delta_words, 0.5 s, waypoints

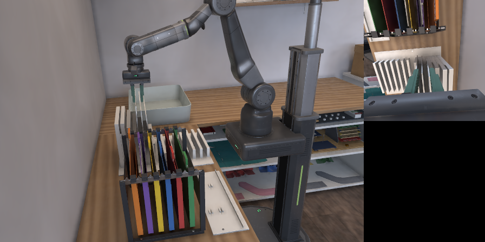R -205 401 1190, -4 100 -1, -99 -4 -17, 22. Base. Camera 766, -2 40 92, 100 5 0

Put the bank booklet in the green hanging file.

R left 34 up 7 away 95 tipright 2 B500500500
